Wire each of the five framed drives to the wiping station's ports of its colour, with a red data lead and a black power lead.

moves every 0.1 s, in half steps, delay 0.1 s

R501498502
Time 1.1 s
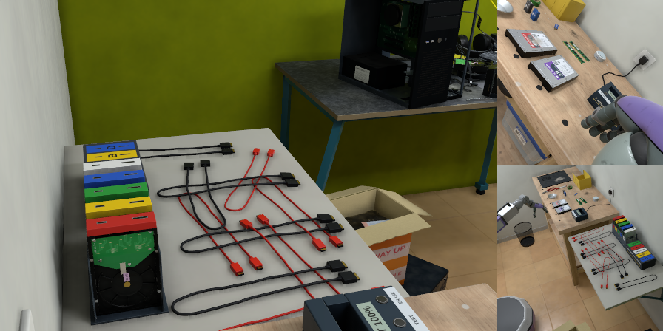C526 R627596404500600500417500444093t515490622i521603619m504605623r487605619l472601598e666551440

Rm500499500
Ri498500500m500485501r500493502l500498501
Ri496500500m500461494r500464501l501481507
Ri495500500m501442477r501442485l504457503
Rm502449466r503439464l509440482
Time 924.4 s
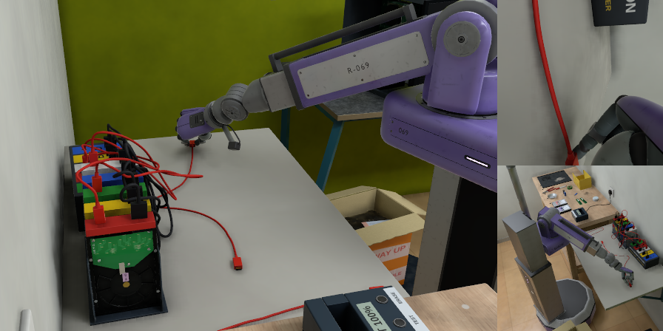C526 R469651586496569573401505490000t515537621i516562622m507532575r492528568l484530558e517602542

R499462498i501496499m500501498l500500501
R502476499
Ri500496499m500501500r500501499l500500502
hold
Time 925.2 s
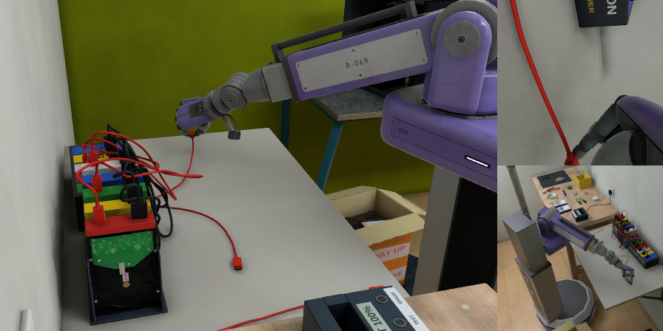C526 R469645586496569573401505490000t515536622i516562622m507533573r492529567l483530559e517597542

R468416475451492494500t501509497i501492499m500500499r499500497l501501500
R463410469438490491500m500500498
R462412467432488492500t501510496i501490498r500500497l501500499
R462418462430488491500t502512495i502489497m500500498
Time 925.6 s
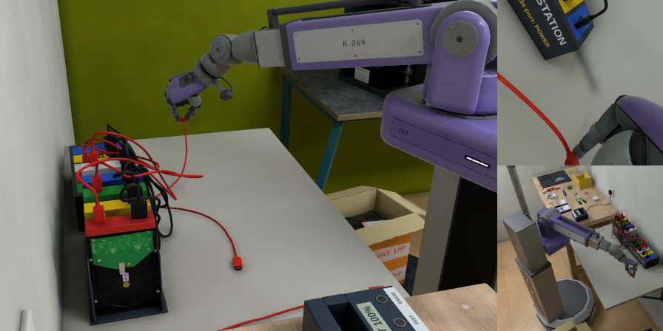C526 R463630580497589545402505483000t515537622i516562622m507533572r492529566l483531558e512580549

R463430460430490491500t502514494i502487497
R459436455427490490500t502516493i502485496
R456444450426490488500t502517493i503483495
R455450446429490489500t502516493
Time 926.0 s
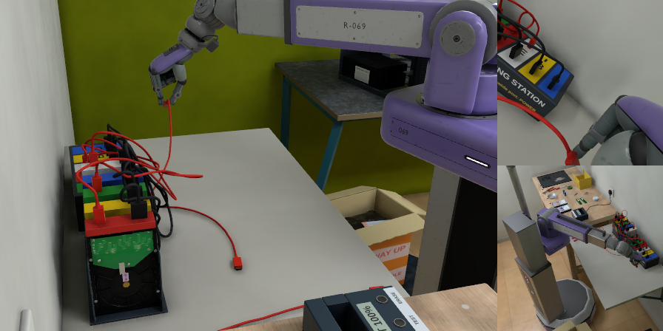C526 R455617570501600499403500474000t516538621i516563622m507533571r492529565l483531557e502565564

R446458437429490489500
R438464430430490488500
R428476421443492491500
R421486418459494493500
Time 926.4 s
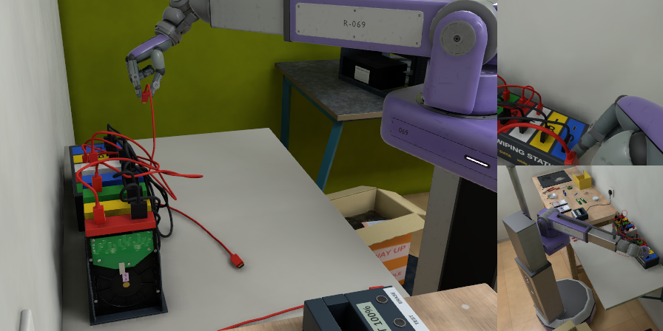C526 R444608556509589455405494469000t516538621i517563622m507533571r492529565l483531557e487564574

R416502416476498496500
R415518418
R419542421
R427560430
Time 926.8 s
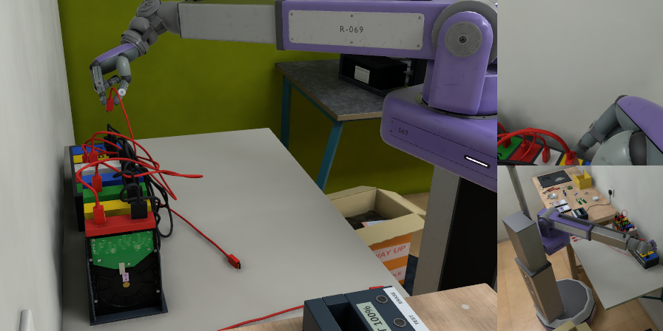C526 R430608542512582443406491468000t515538621i517563622m507533571r492529565l483531557e470569568

R446570446
R463572464
R483566482
R495552494t503516493i501483495
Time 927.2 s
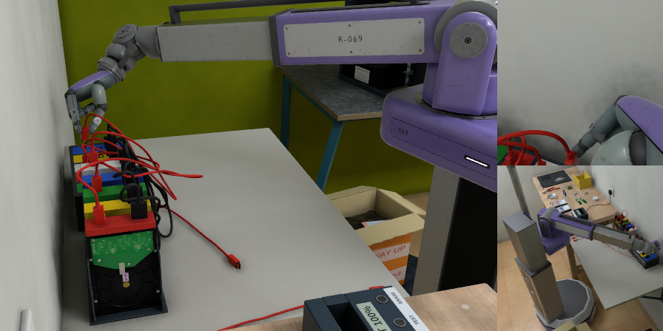C526 R417622530512581443406491468000t515538621i517563622m507533571r492529565l483531557e459580559

R501530497t503514494i500486496m500499499
Rt503509497i500492498r500500498
Rt503507498i501494499
Rt502507498m500500501
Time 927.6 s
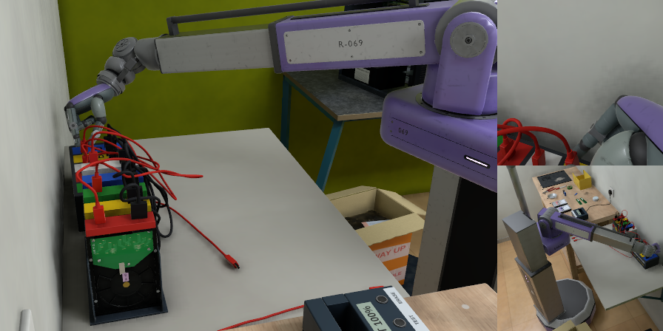C526 R417628530511581443406491468000t516538621i516563622m507532570r492529564l483531557e459586559

Ri501492499r499500499
Rt500507497
hold
R503498501
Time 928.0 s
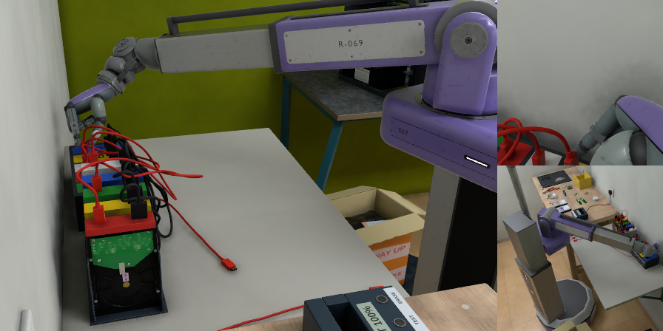C526 R417628530511582443405491469000t517538622i516563622m507532571r492529564l483531557e459586559

hold
hold
hold
R502506499493496503500
R503514501486494504500
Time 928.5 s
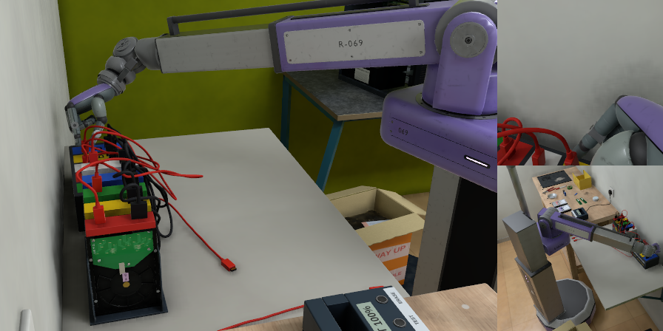C526 R417628530511582443405491469000t516537621i516563622m507532571r492529564l483531557e459586559

R501514502
R500508500t499508498i501492499m500500501l500500502
R502506499
R502508499
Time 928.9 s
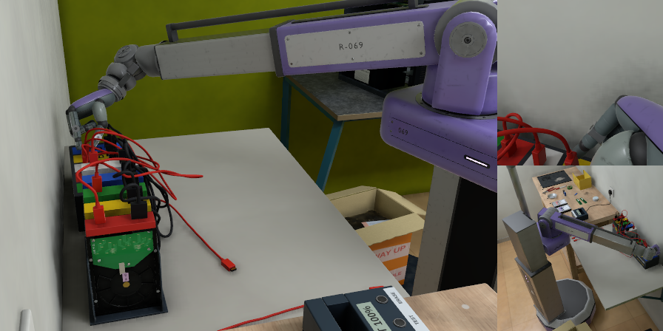C526 R417630530511578439407487467000t516537621i516563622m507532571r492529564l483531557e458591561

R501506502509500505500t500510497i501491498
R500506504519502507500t501512496i502489498m500500499l501500500
R501504502524504509500t501514495i502487497
R501502497527504510500t501515494i502485496
